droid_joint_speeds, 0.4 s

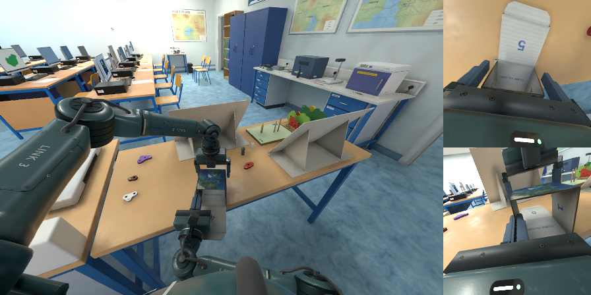R joints 29 -6 -88 79 -63 -80 -89, 432 148 58, 99 12 2, 12 -99 4, 2. L joints 97 21 -117 76 -75 66 56, 534 110 65, -1 -5 -100, 11 -99 5, 110. Torso joints 380. Base. Camera 115 13 522, 79 12 -60, 15 -99 0

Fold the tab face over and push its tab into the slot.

[0.00, 0.00, 0.00, 0.00, 0.00, 0.00, 0.00, 1.00, 0.02, 0.03, -0.01, 0.11, -0.03, -0.02, 0.08, 0.00, 0.000, 0.000, 0.000, 0.000]
